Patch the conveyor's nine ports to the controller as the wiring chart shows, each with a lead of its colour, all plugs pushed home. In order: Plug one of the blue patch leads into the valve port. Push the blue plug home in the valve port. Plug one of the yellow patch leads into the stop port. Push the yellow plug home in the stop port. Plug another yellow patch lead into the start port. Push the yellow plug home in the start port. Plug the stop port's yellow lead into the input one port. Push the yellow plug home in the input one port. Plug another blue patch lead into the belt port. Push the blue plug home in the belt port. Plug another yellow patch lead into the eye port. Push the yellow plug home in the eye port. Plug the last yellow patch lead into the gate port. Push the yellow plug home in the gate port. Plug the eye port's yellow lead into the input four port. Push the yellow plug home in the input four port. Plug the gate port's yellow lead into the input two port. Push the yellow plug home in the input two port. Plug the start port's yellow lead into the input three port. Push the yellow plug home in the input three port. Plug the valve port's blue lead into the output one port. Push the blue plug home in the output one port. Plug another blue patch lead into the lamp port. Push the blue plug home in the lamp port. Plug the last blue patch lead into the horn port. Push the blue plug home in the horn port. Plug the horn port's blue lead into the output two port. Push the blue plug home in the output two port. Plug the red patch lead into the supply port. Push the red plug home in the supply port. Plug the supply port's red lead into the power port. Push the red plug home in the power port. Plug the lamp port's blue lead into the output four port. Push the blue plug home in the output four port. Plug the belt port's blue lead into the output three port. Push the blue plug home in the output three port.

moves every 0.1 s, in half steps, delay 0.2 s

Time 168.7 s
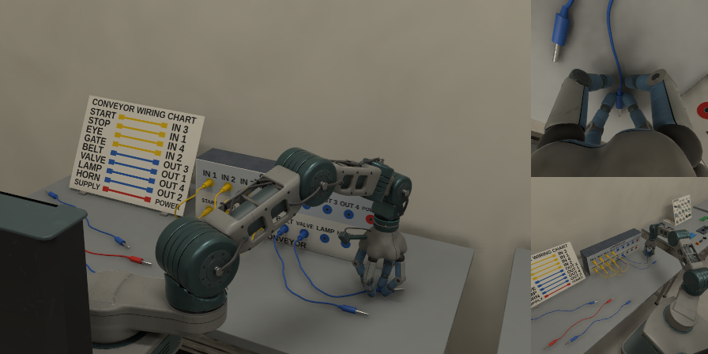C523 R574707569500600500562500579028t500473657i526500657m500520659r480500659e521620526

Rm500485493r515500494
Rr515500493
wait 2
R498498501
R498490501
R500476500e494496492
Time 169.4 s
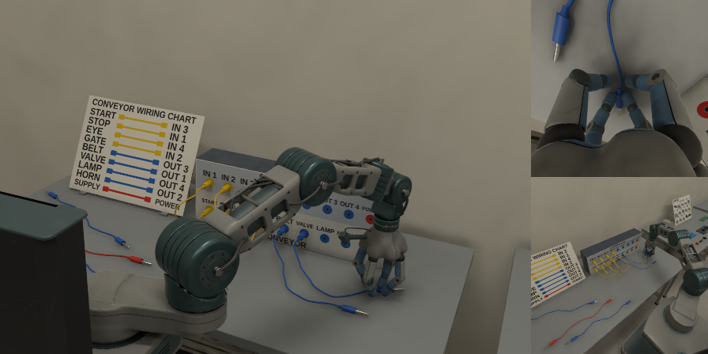C523 R574707569500600500562500579026t500473657i526500657m500519659r481500660e521620526

R500462500
R499454498
R500452500
R500468500
hold
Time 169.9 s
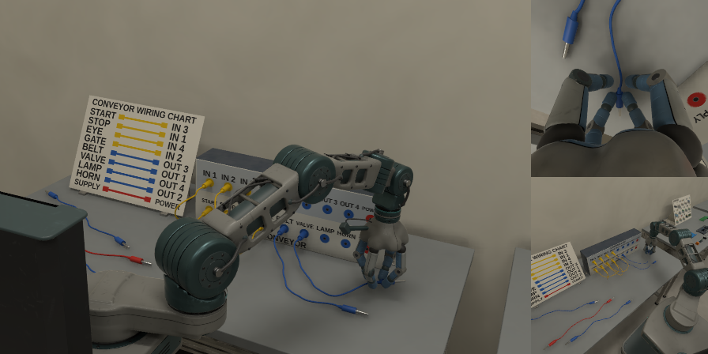C523 R574700569500600500562500579026t500473657i526500657m500519659r481500660e520618525

hold
hold
hold
hold
R467480499
R435460499500498500500
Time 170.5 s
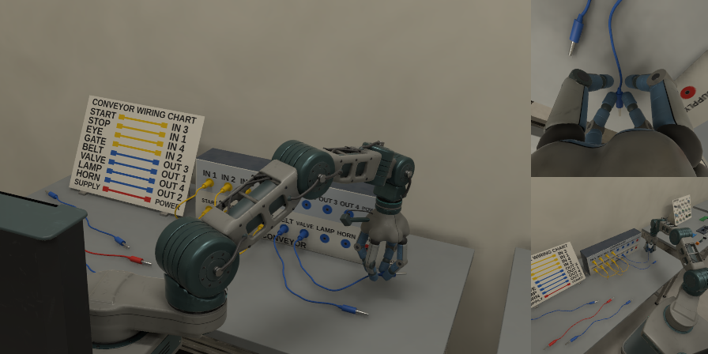C523 R574696569500600500562500579026t500473657i526500657m500519659r481500660e519616525

R419452508502486499500
R417458520500474500500
R411460535499460503500e451468497
R400456546499448503500e450472504
R395456551500442500500e447470509
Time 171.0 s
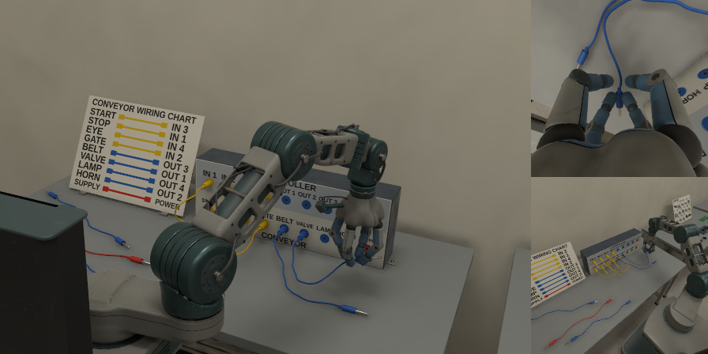C523 R556687572501600500551499586026t500473657i526500657m500519659r481500660e509605521

R395458555500440500500e449472513
R393458556499440503500e455480517
R394458558499442503500
R403464558498446501500
R415474560500450500500
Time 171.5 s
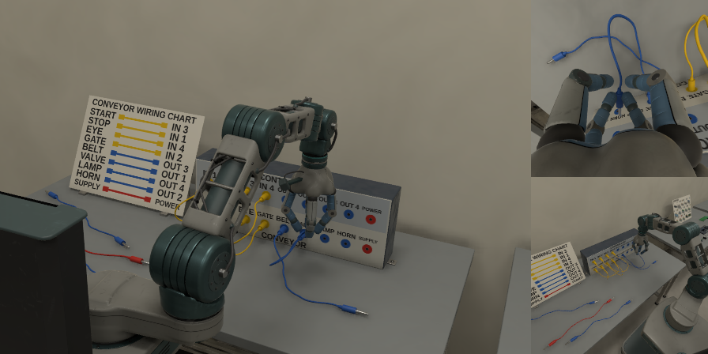C523 R529675586500600500500500600026t500473657i526500657m500519659r481500660e496598523

R440488564500464500500
R466504564501478502500
R489516557
R504520546500498500500
R508514525
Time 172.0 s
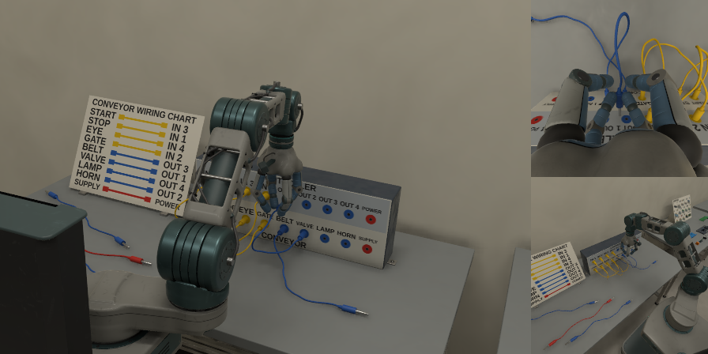C523 R512672603500600500466500594026t500473657i526500657m500519659r481500660e489598533

R504506509
hold
hold
hold
R493506505
